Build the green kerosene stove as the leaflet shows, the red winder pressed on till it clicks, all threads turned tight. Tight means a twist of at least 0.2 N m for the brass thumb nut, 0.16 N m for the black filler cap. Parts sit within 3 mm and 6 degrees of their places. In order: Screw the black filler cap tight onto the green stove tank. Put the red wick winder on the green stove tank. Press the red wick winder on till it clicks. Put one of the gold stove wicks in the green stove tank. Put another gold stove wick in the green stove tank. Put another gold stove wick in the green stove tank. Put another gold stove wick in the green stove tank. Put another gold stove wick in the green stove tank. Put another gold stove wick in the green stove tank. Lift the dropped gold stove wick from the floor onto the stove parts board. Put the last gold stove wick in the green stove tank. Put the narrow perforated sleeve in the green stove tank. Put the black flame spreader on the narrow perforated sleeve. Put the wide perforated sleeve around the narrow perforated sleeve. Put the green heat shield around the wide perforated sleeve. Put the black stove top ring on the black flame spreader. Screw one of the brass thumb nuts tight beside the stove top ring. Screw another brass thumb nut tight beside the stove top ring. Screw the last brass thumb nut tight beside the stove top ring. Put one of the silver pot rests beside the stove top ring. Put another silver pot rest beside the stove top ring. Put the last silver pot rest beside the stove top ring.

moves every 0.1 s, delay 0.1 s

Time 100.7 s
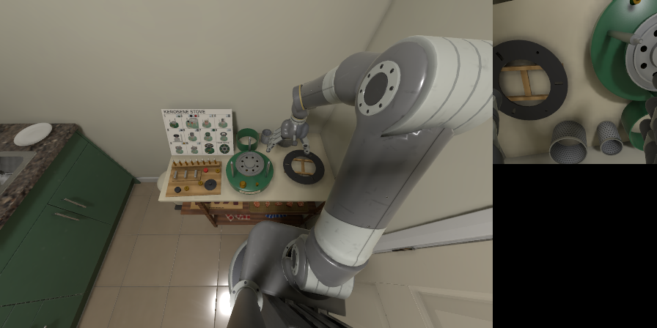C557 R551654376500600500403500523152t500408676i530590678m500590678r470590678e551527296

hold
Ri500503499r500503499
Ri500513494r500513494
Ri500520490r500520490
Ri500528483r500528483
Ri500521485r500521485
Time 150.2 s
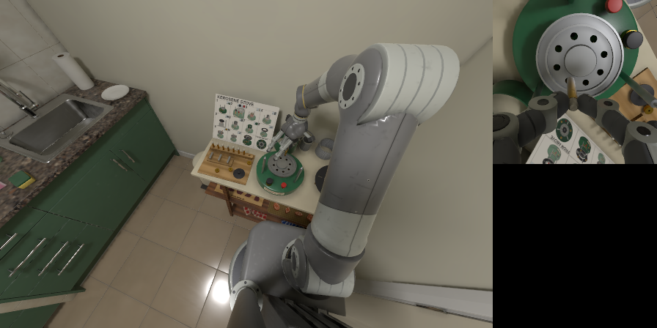C557 R555661381494600497414493449006t500482675i530595676m500511678r470595676e550532305

R518528491
R508525496
R502514498500499499500
hold
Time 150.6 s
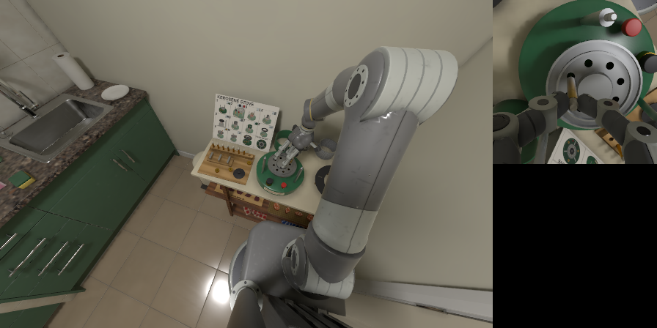C557 R562672377494600496414493449006t500482675i530595676m500511678r470595676e554535309

hold
hold
R500504500
R499508500
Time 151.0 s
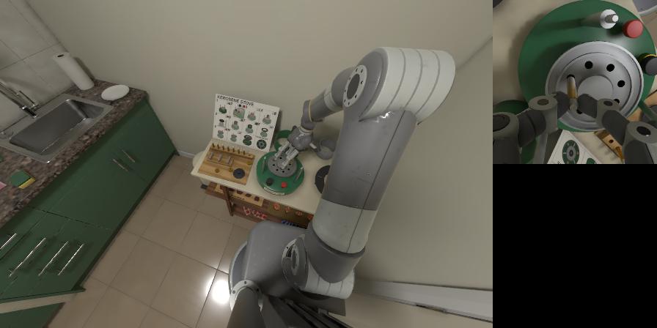C557 R562672377495600496414494449006t500482675i530595676m500511678r470595676e554535309

R499510500
R500511500
R500519499501500500500
R500526500
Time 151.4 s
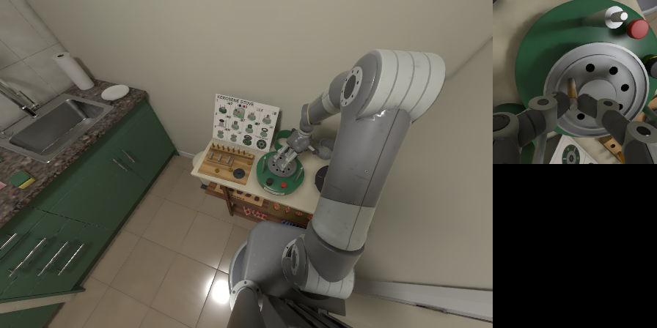C557 R562677377495600496414494449006t500482675i530595676m500511678r470595676e555537311

R500523500e500510513
R500515500e499507509
R500507499e500503504
Re500501501
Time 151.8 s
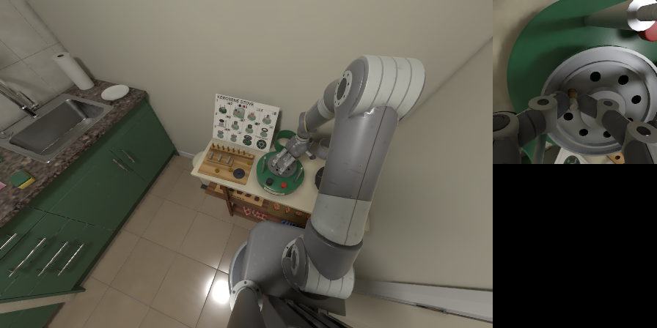C557 R562686377495600497414494449006t500482675i530595676m500511678r470595676e555541316

hold
hold
R499498500t500507497m500490496
R500498500t500502499m500497499
Rt500499500m500501500
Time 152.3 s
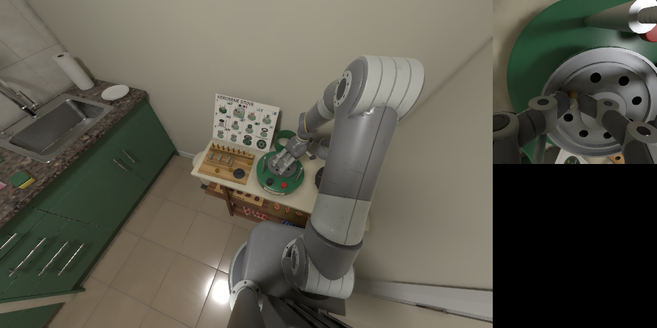C557 R562686377495600497414494449006t500482675i530595676m500512678r470595676e555541316

Rt500498500m500502500
Rt500497500m500503500
R500497500t500496500m500504500
R500487500t500488500i500514493m500514500r500514493
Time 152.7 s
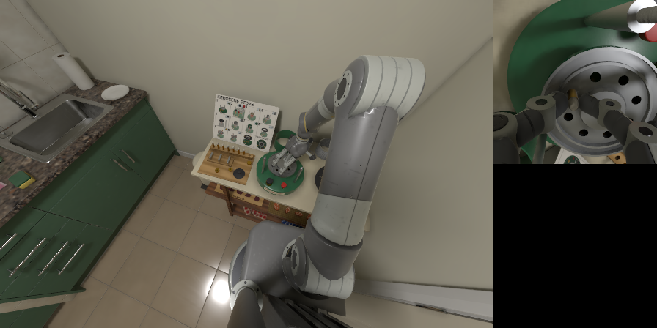C557 R562686377495600497414494449012t500480675i530595676m500515678r470595676e555541316

R500474500t500488500i500520489m500515500r500520489
R500457500i500522486
R499446500i500515489r500515489
R494450503i500510492r500511491
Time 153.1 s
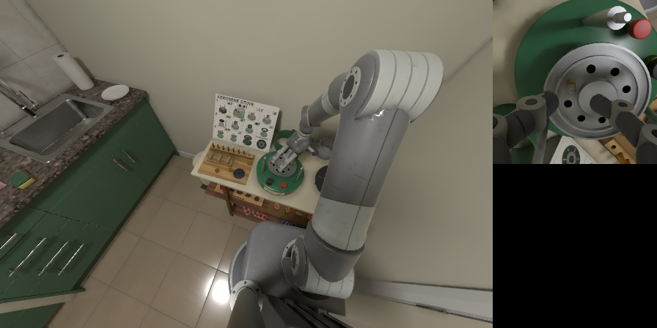C557 R562674377495600497414494449036t500469675i530613666m500528678r470612667e554536310

R486462507i500506495r500509493
R474482515i500504497
R463501521
R454514525i500501499e483514524
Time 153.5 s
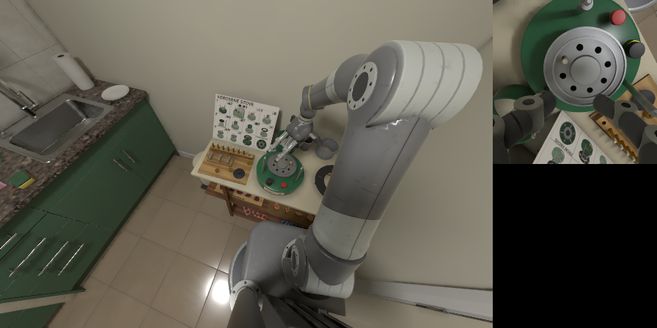C557 R556658380495600497414494449039t500467675i530624658m500530678r470624657e551531303

R449520527500499501500e480518528
R448522527
R449523527
R449523527
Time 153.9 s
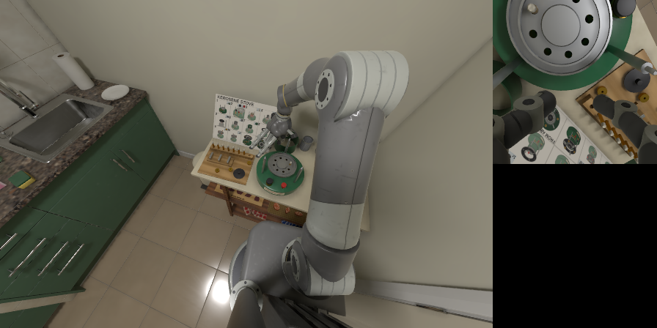C557 R535666391494600496415493448039t500467675i530624657m500530678r470624657e543539314

R448523527
R448523527501499500500
R450524526
R458532523501499501500e476536523
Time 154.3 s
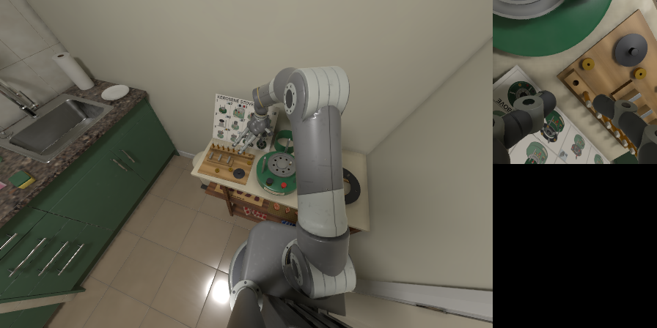C557 R509677405495600496415493447039t500467675i530624657m500530678r470624657e530555329

R468539518
R482536510
R493527504
R500515501
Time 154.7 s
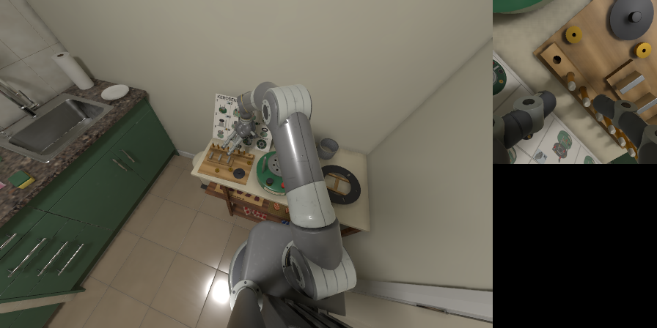C557 R497692411494600496416493447040t500467675i530624657m500530678r470624657e524567336

hold
hold
hold
R500500500
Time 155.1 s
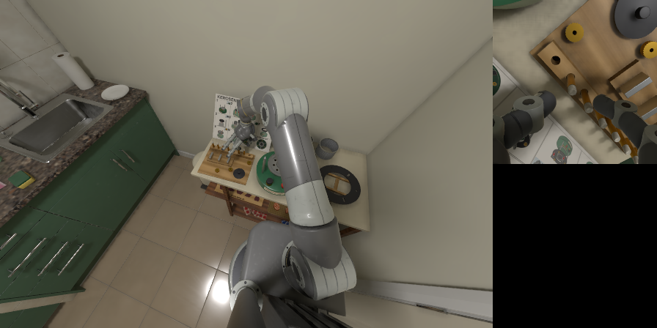C557 R497694411494600497416493447040t500467675i530624657m500530678r470624657e524568337

R500501500t500503500m500496500
R500508500t500504500m500495500
R500514500m500495500
R500517501t500504500m500495500
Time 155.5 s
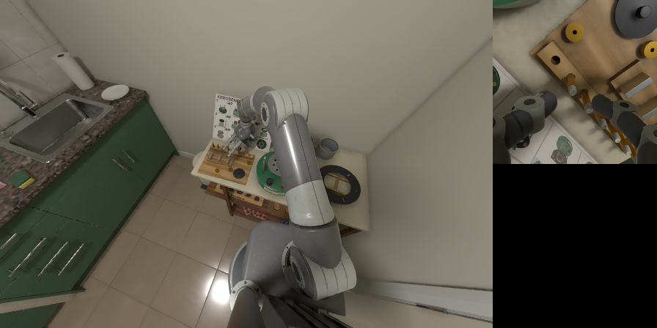C557 R497696411494600497416493447035t500469675i530624657m500528678r470624657e524569337

R500515501t500504501m500495500
R500511500500500500500m500495500
R500507500t500504500m500495500
Rt500505500m500495500
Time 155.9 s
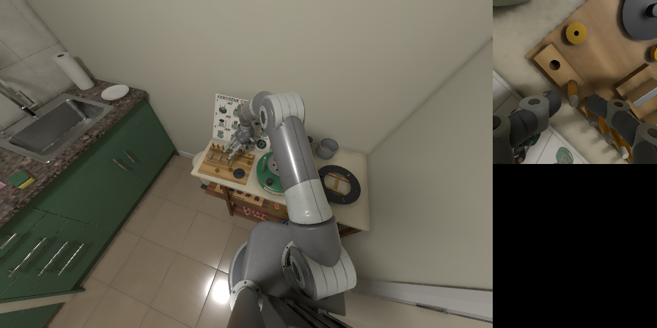C557 R497702412494600496416493447025t500473676i530624657m500522678r470624657e524573339

Rt500505500m500495500
Rt500505500m500495500
Rt500505500m500495500
Rt500505500m500495500
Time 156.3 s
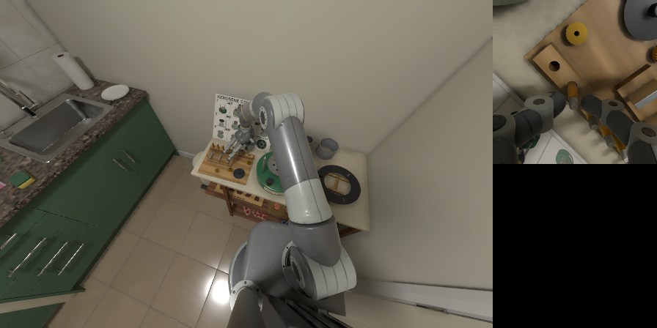C557 R497703412494600496416493447014t500478676i530624657m500516678r470624657e524573339

Rt500505500m500495500
Rt500501499m500498499
Rt500504498i500498502m500493497r500499501
Rt500507497i500493506m500488494r500495504
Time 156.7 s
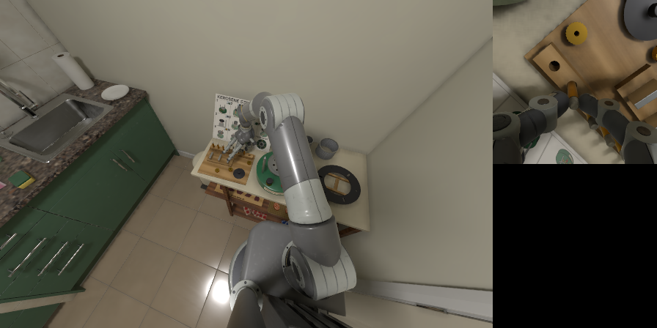C557 R497703412494600497416493447008t500482676i530624657m500513679r470624657e524573339

Rt500509496i500493506m500485493r500492507
R500498500i500492506m500486494r500493506
R500489500t500509496i500492506r500492506
R500479500t500509497i500492506r500491506
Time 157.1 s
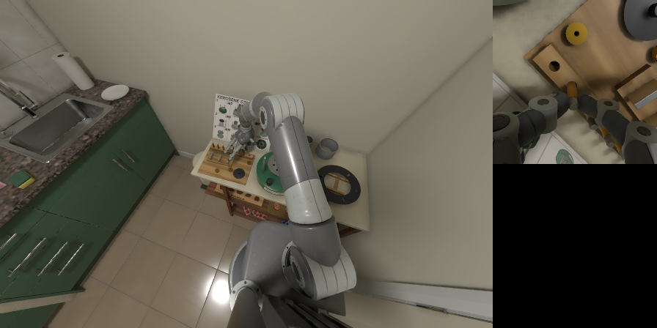C557 R497703412494600496416493447006t500482675i530617663m500512677r470618663e524573339

R501470499i500492505r500493505
R504466497i500492505r500492505
R515467491i500492505r500492505
R528470484499499500500i500492505r500494503
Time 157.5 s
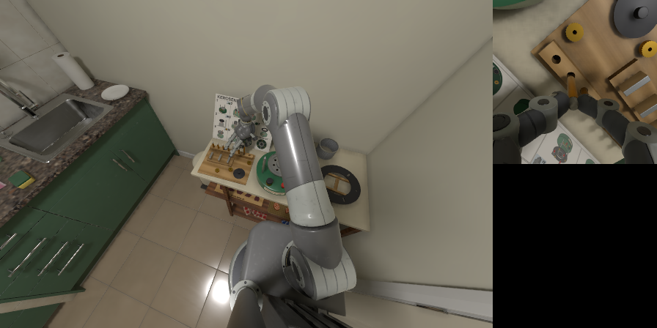C557 R498691411494600497416493447006t500483675i530607670m500512678r470609670e525566335

R538468477499498500500i500493504r500495502e518465478
R543466474i500496502r500496502
R544464473499498500500r500495503
R544464473i500498500r500494502
